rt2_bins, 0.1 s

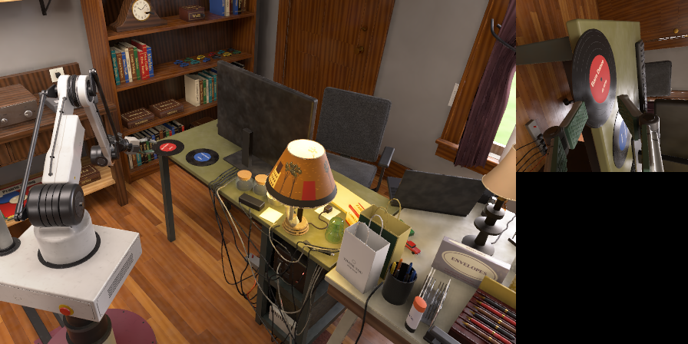R 847 79 42, 76 -52 -39, 33 -22 92, 40. Base. Camera -775 -753 1096, 82 14 -56, 20 -98 5

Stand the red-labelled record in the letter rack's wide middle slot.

0 127 130 123 120 118 128 175 128 128 128
